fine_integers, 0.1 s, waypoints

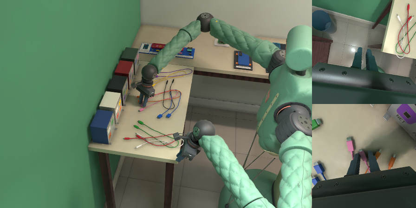R 819 -130 17, 16 20 -97, 78 -62 0, 23. L 555 377 199, 43 -1 -90, -2 -100 0, 12. Base. Camera 519 1299 1366, 11 -72 -68, -99 -16 1
81943,-12996,1660,-27069,-13042,-3531,2286,55542,37726,19916,30595,-315,6834,1180,0,0,0

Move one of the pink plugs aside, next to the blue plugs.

81898,-12926,1418,-27019,-13000,-3458,0,55475,37733,19990,30603,-238,6889,1180,1,0,0
